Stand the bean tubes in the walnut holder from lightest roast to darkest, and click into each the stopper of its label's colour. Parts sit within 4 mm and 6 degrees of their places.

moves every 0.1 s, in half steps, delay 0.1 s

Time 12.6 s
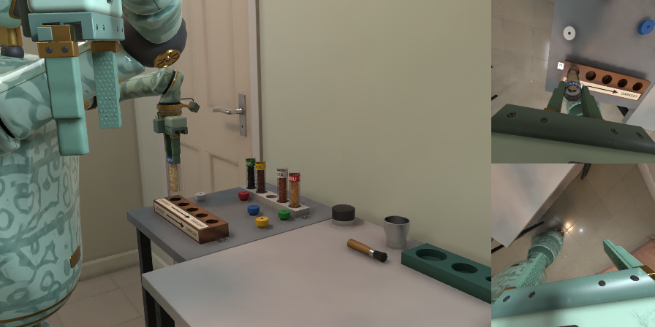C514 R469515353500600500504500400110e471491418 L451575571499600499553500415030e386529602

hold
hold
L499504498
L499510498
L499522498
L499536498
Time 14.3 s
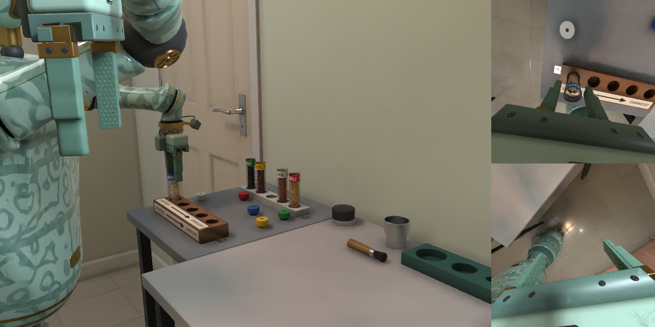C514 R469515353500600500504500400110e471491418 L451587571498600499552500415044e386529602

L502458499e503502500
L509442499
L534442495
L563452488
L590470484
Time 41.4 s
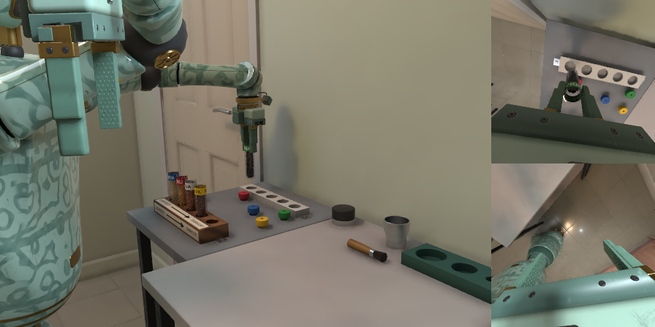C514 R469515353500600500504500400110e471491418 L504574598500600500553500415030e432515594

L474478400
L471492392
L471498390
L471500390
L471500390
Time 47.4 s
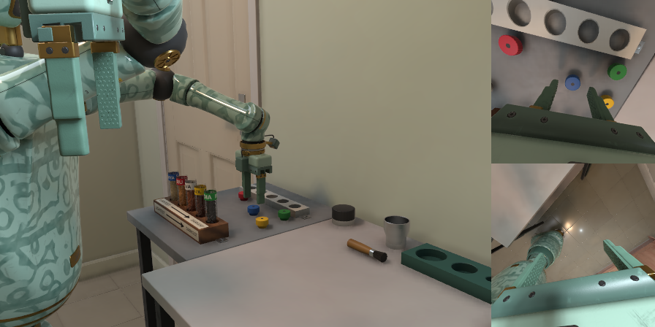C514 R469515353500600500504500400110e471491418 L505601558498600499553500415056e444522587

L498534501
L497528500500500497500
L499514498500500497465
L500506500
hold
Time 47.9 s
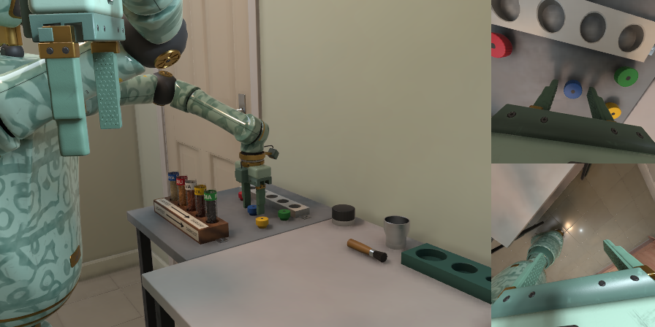C514 R469515353500600500504500400110e471491418 L505608558499600499553500415045e445525586

hold
L498500501
L498494501
L498484501
L499462498e494474505
L494442499
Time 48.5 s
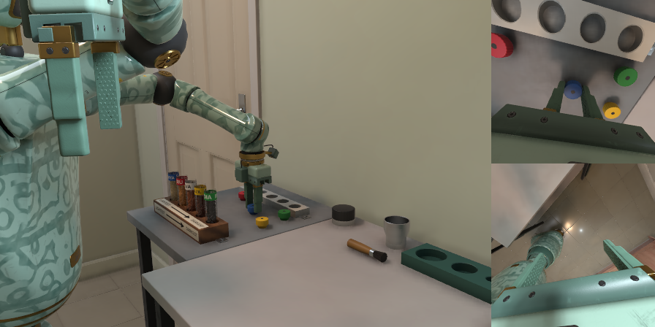C514 R469515353500600500504500400110e471491418 L505606558499600499553500415031e444524587

L478426504
L458418511
L437424516
L421436518
L414446518
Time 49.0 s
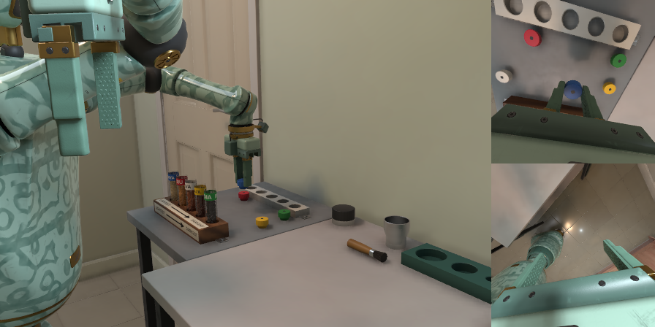C514 R469515353500600500504500400110e471491418 L494586560500600499553500415031e430515595

L411450518
L410450519
L409452522500498503500
L407460521
L407470521
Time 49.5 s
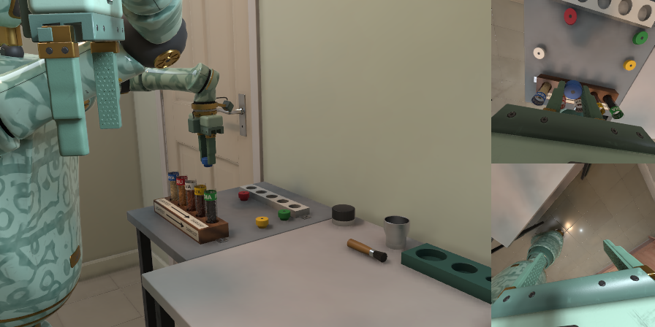C514 R469515353500600500504500400110e471491418 L473573565500600499553499415031e410518602

L411486520
L419506517e422544495
L447524512e450538492
L475532506
L491524501
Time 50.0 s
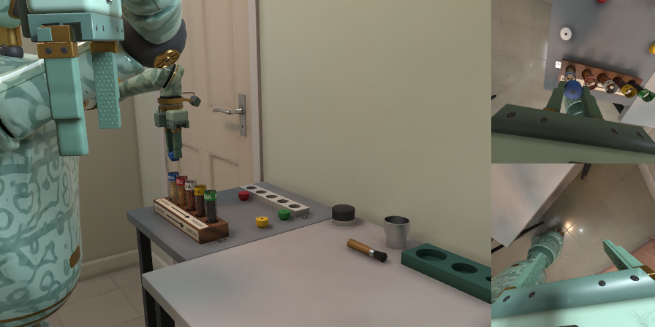C514 R469515353500600500504500400110e471491418 L452572570499600499553499415031e388529602

L496514501
L498506501
L500504500
hold
hold
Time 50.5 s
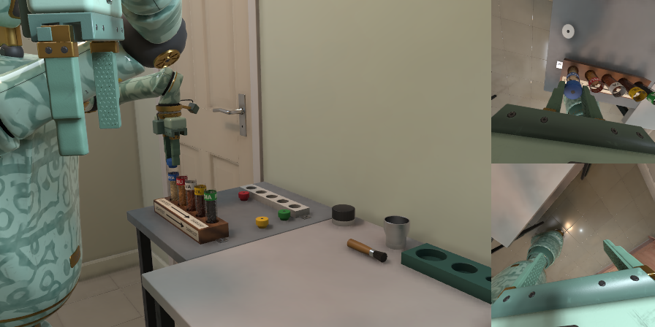C514 R469515353500600500504500400110e471491418 L451576570499600499553500415031e387531602

hold
L498502501
L498508501
L500518500
L500528500
L500530500
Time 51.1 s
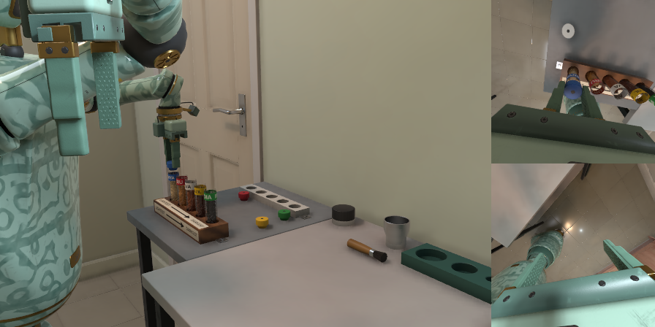C514 R469515353500600500504500400110e471491418 L451579570499600499553500415031e386531602

L498526501
L498528501
L498530501
L498526501
L500518500
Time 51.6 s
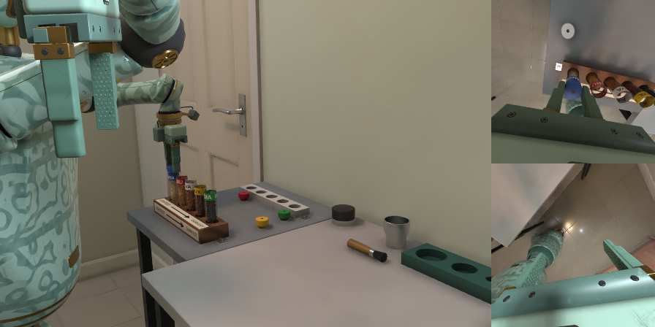C514 R469515352501600500504500400110e471491418 L451581570499600500553500415031e386531602

L500506500498500501500
L500494500
L499488498
L496486498
L497490500
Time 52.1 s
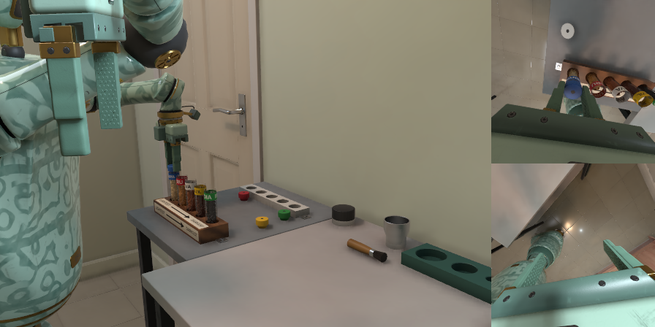C514 R469515353500600500504500400110e471491418 L451579570498600499553500415031e386531602

L500496500
hold
hold
L499506498
L500512500
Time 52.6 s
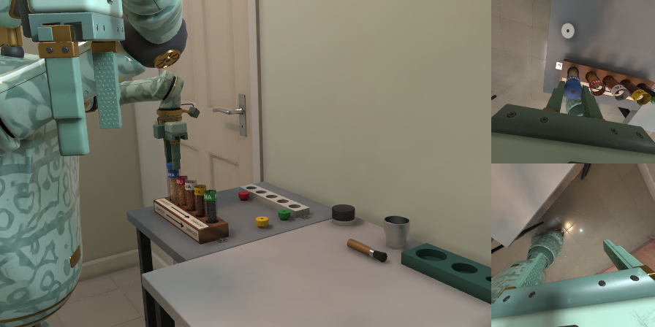C514 R469515353500600500504500400110e471491418 L451578570499600499553500415031e386530602

L500510500e497508500
L500506500500500500513e502508499
hold
L498498501
L498490501
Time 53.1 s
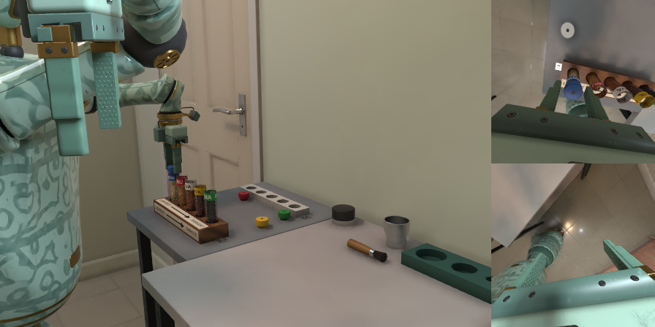C514 R469515353500600500504500400110e471491418 L451581570498600499553500415044e386531601

L500482500
L506466501
L516454505498500501500
L542464517498500504500
L567484528498500504500
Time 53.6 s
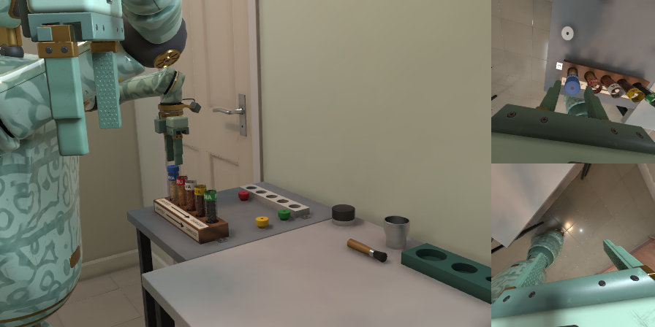C514 R469515353500600500504500400110e471491418 L452574571498600499553500415044e389529602

L584506533498500504500
L589524537498500504512
L589536537498500504500
L589542537498500504500
L588546535498500504500e585474480
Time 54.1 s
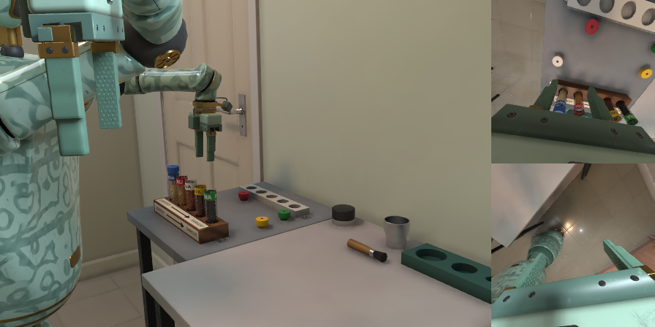C514 R469515353500600500504500400110e471491418 L474576580493600496553500415056e409519602

L585548535498500501500e589480472
L578556535498502501500e584498469
L563566528498502501500
L540564518500500500500
L519554509
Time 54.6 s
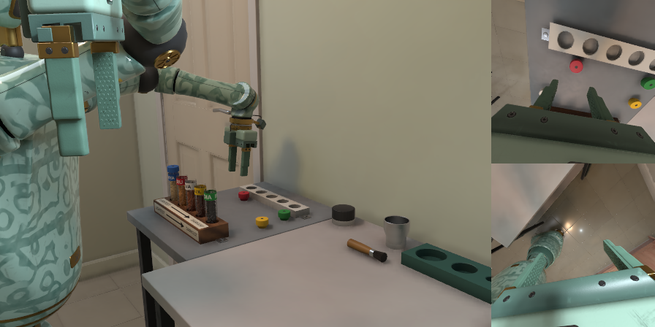C514 R469515353500600500504500400110e471491418 L496591588489599493553500415056e433517594

L504536505
L498518501
hold
L500502500
L498502501
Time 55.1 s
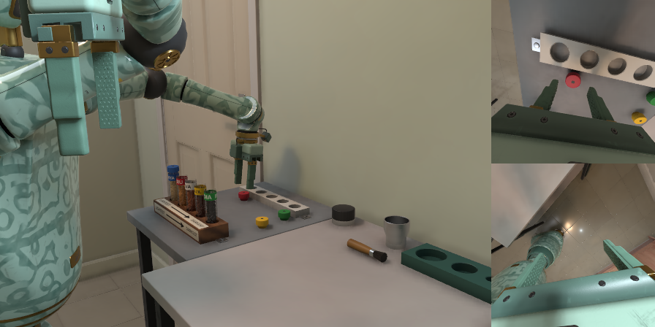C514 R469515353500600500504500400110e471491418 L499600589489599493553500415056e436521592

hold
hold
hold
L500506500
L500514500
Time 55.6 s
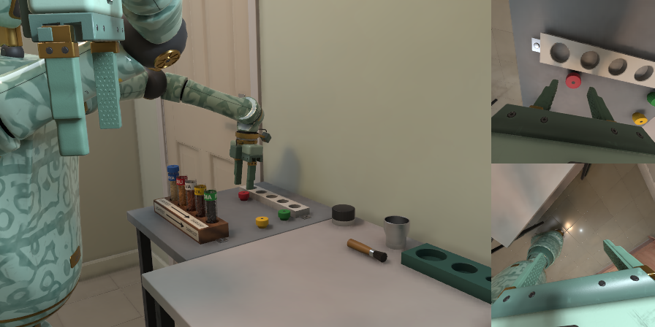C514 R469515353500600500504500400110e471491418 L499600590489599493553500415056e436521592

L498528501
L498536501
L498528501502500499500
L499514498502500499465
L499506498
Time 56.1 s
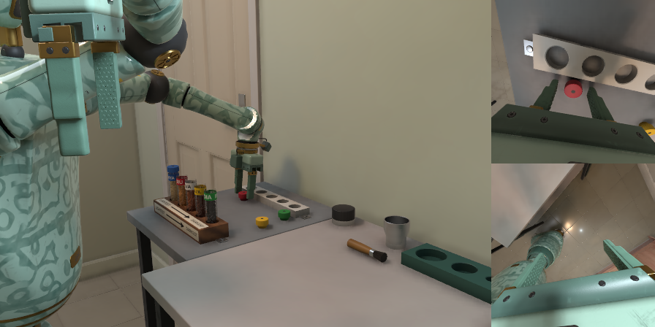C514 R469515353500600500504500400110e471491418 L499608590489599494553500415056e438524591

hold
L500502500
hold
L498494501
L498482501
L499456498
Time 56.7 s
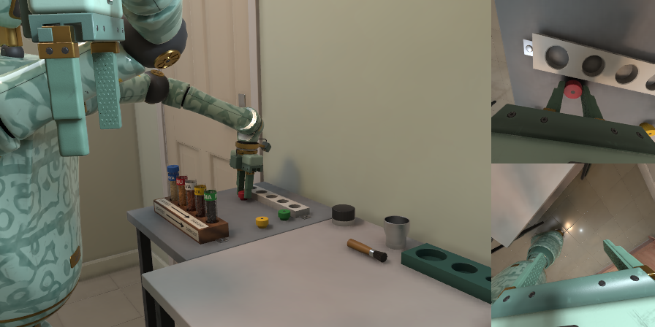C514 R469515353500600500504500400110e471491418 L499607590490599494553501415031e438524591

L494432495
L475416483
L456412467
L440422455498500501500
L429432447e436482524
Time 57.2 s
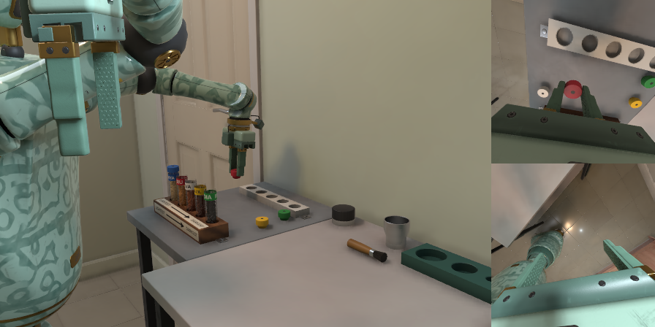C514 R469515353500600500504500400110e471491418 L492587585491599495553500415031e429518596

L426438443
L423442442
L422448441
L421456439
L421474439
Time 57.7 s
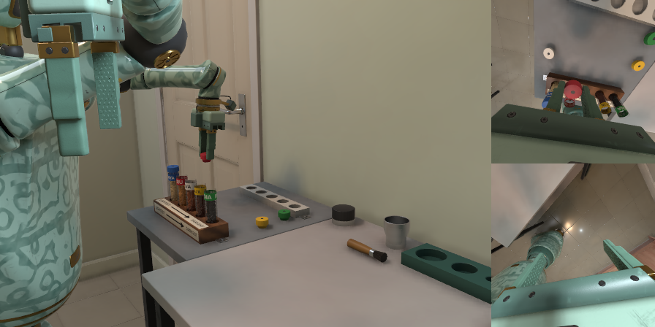C514 R469515353500600500504500400110e471491418 L470570568491599494553500415031e409517602

L424496444
L446518460
L472532478
L489528491
L496516498498500501500
